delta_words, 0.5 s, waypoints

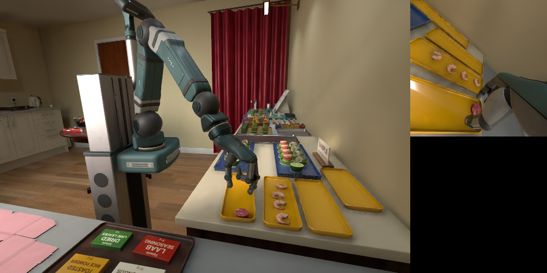R 82 252 487, -8 99 -9, 78 1 -63, 28, tips 15 17 125, 15 76 125, 7 44 74. Base. Camera 314, -1 23 97, 100 4 0

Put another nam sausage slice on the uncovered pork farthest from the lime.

R left 8 down 19 near 42 tipnear 1 cw 3 open 1t500500500i500500500m500500500 B500500500
